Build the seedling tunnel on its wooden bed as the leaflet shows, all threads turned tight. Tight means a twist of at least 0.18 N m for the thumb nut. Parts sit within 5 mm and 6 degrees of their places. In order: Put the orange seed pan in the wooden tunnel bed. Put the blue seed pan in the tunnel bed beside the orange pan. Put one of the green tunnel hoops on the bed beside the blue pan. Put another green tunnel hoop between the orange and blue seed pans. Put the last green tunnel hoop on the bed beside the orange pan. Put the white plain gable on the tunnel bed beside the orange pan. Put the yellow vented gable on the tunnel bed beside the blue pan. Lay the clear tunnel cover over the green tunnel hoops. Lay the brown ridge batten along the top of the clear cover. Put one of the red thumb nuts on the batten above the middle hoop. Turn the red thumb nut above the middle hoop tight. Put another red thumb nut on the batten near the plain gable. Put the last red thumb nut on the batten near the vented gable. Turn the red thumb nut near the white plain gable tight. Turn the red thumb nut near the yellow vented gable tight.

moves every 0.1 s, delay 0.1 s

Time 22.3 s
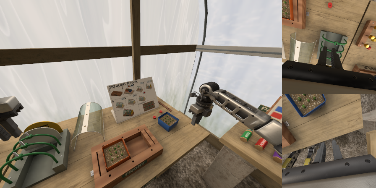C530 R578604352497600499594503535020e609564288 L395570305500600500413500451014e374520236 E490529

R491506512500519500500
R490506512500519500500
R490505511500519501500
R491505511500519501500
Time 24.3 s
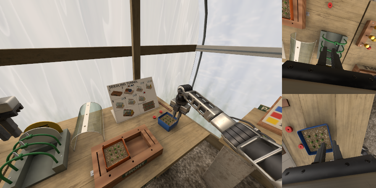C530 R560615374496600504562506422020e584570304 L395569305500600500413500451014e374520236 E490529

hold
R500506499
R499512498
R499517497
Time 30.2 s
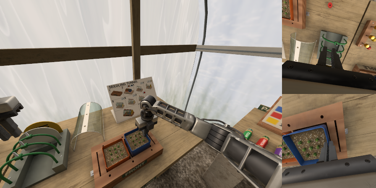C530 R507619344496600498586505550003e570574306 L395569305500600500413500451014e374520236 E490529

R500512499
R500506499
hold
hold
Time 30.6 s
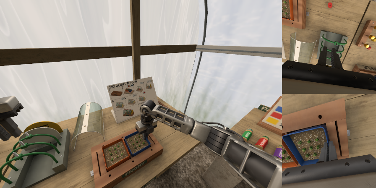C530 R507625344495600497586505550003e570575305 L395569305500600500413500451014e374520236 E490529

R500500500500500500511
hold
hold
hold
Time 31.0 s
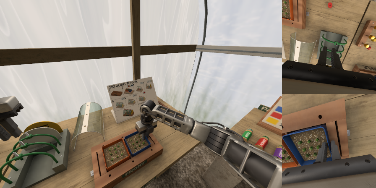C530 R507625344496600498586505550014e570575306 L395569305500600500413500451014e374520236 E490529

R500497500 L499500500500498500500
R500490500 L499501499500495500500
R501482500 L498504499500490500500
R502478500 L497506499500485500500
R510476499 L496507499500482500500e500499498
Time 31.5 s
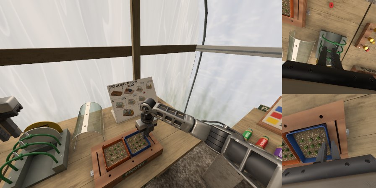C530 R507620344495600498586505550014e570574306 L394570305500600500417500444014e374521236 E490529

R521474498500500499500 L496507499500481500500e500500499
R532471497e530481500 L496506500500481500518e499504499
R540470495500500499500e540473498 L496507499500481500500
R544469495e543469495 L495507499500481500500
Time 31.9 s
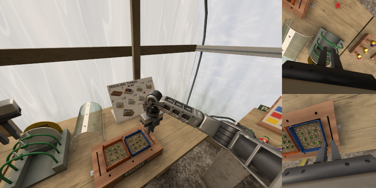C530 R516609343496600498586504550014e578568307 L392573305500600500436500423018e373522235 E490529

R545470494500500499500e540474490 L495507499500481500500
R545470494e538474486 L496507499500481500500
R546471495500500499500e536473483 L496507499500481500500e499506498
R546471495500500499500 L496507499500481500500e498508497
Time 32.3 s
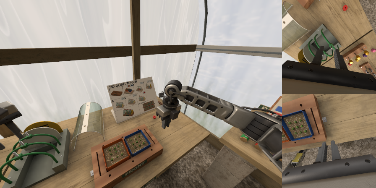C530 R535596340497600499586503550014e596556303 L390576304500600500461500408032e373523234 E490529

R546471494500500499500 L495507499500481500500e499505498
R546471495 L495507499500481500500
R547472495500500499500 L496507499500481500500
R546473495501500498500 L496507499500481500500
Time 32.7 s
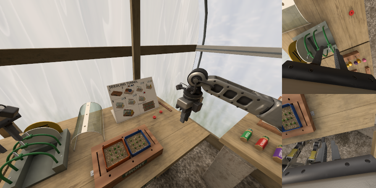C530 R558582338498600499587502550014e612546291 L388580304500600500492500400032e372526233 E490529

R543474495 L495507499500481500500
R536479496 L495507499500481500500
R525485497 L496507500500481500500
R514492498 L496507500500481500500
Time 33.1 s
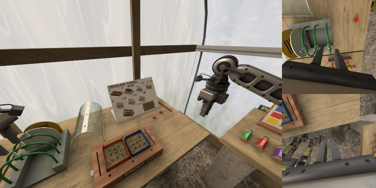C530 R574572336500600501587500550014e617542284 L386583303500600500518500402032e372527233 E490529

L496507499500481500500
L496506499500484500500
L497504500500488500500
L498502500500493500500
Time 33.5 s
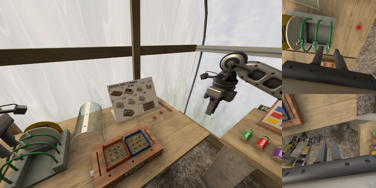C530 R577570335500600500587500550014e619541282 L385586303500600500544500410032e372528232 E490529

hold
hold
hold
L501505500
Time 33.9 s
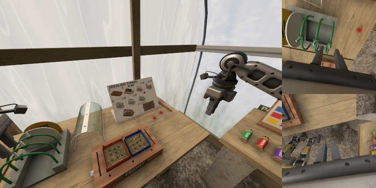C530 R577570335500600500587500550014e619541282 L384586303500600500550500413032e372528232 E490529

L502511500
L501516499
L501518499
L501519499
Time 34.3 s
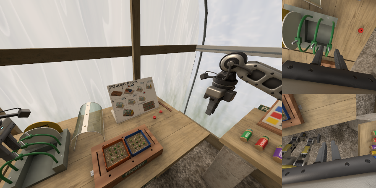C530 R577570335500600500587500550014e619541282 L385591303500600500549500413032e372529232 E490529

L501517500
L500514500
L500511500
L500506500
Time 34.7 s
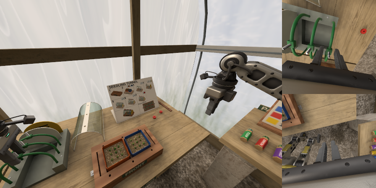C530 R577570335500600500587500550014e619541282 L385598303500600499549500413032e372530233 E490529

hold
hold
L500500500500500499468
hold
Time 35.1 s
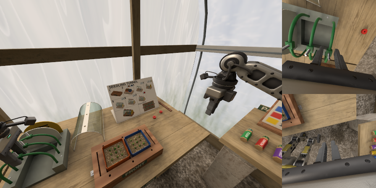C530 R577570335500600500587500550014e619541282 L385599303500600500549500413027e372531233 E490529

hold
L500500500
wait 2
L500493500
L500484500
L500475500
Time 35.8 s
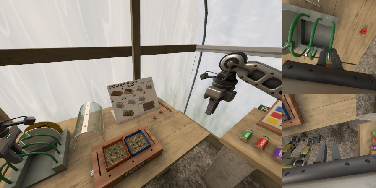C530 R577570335500600500587500550014e619541282 L385598303501600500549499413015e372531233 E490529

L501472500
L504475501500498501500
L509481503500496500500
L521486508500492500500
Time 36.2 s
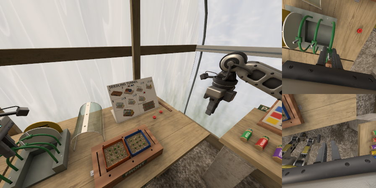C530 R577570335500600500587500550014e619541282 L386587303500600500550500414015e372529232 E490529

L534489512500487500500
L545490515500484500500
L550491516500482500500e510481531
L551492517500481499500e514480535
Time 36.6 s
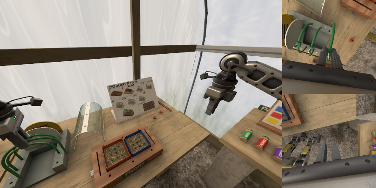C530 R577570335500600500587500550014e619541282 L399582307500600500565500424015e374525240 E490529

L551493517500481499500e516482535
L551495517500481499500e519484536
L551495517500480500500
L551495517500480500500
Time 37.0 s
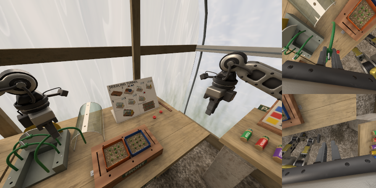C530 R577570335500600500587500550014e619541282 L421579315500600500583500445015e381517255 E490529

L551496517501481500500
L551497517501481499500
L551497517500480499500e536488533
L551498517500480500500e540488531
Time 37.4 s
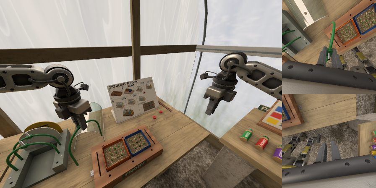C530 R577570335500600500587500550014e619541282 L444577322500600500596500471015e393511271 E490529

L551499518500481500500e542492529
L551500517500481499500
L551500517501481500500
L551502517501481500500
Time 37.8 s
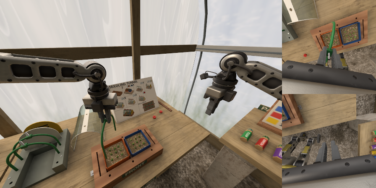C530 R577570335500600500587500550014e619541282 L466577330500600500600500500015e412508284 E490529

L551503517500481500500
L551506517500481499500
L550509517501481499500
L545512515501483500500
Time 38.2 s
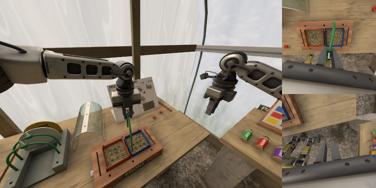C530 R577570335500600500587500550014e619541282 L489578337500600500596500529015e433510293 E490529

L537516512500486500500
L523517509500491500500
L511514505501495500500
L504508502
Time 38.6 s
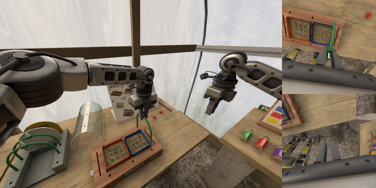C530 R577570335500600500587500550014e618541282 L505584342500600500588500548015e450517296 E490529

hold
hold
hold
L500504500
L500508500
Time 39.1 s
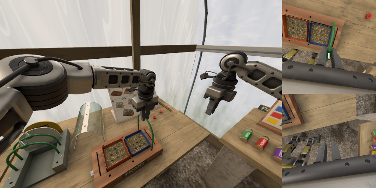C530 R577570335500600500587500550014e619541282 L506587343500600501587500550015e452518297 E490529

L500510500
L500511500
L500515500
L500519499
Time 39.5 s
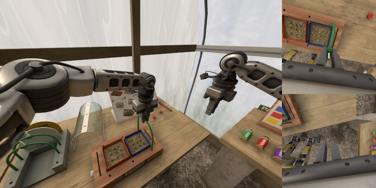C530 R577570335500600500587500550014e619541282 L506591343500600501587500549015e452521297 E490529

L500519500
L500516500
L500509500
L500503500
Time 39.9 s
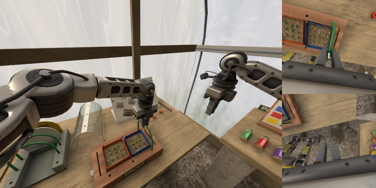C530 R577570335500600500587500550014e619541282 L506598343500600501587500549015e452524298 E490529

hold
hold
L500500500500500500510
L500500500500500500505
hold
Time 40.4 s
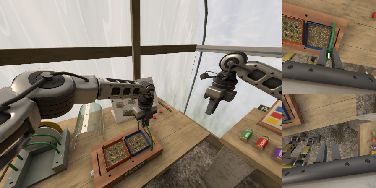C530 R577570335500600500587500550014e619541282 L506599343500600500587500549025e452525298 E490529

hold
L500496500
L500490500
L500481500
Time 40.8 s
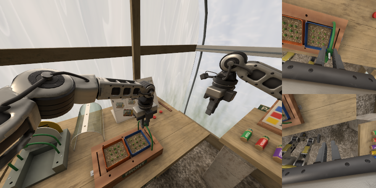C530 R577570335500600500587500550014e619541282 L506599343500600500587500549020e452524298 E490529

L500474500
L497475499500501500500
L493481498500503500500
L482489496500507500500
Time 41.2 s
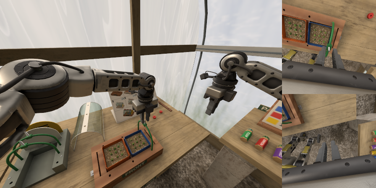C530 R577570335500600500587500550014e618541282 L505588342500600501587500548020e450518297 E490529

L468493493500511500500
L457495491500515500500e458486494
L451496489500517500500
L449498488499518500512
